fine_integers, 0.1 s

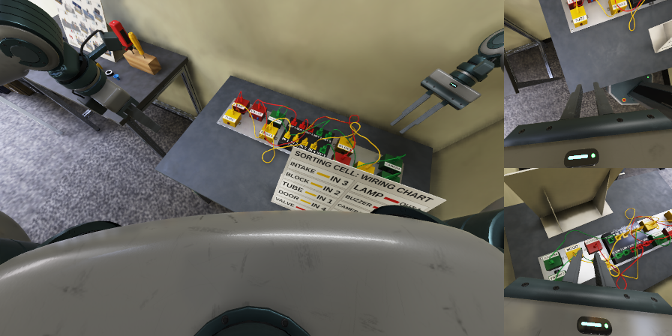R 459 -538 1044, -28 49 -82, 87 50 0, 28. L 445 274 1126, 16 -12 -98, -62 -78 0, 28. Base. Head -3 66. Camera 114 -4 1521, 41 -2 -91, -5 -100 0
45860,-53782,104419,-12963,-22408,-4043,2826,44502,27431,112589,28907,-10135,2963,2780,0,0,0,-529,11481

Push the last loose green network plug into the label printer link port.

done
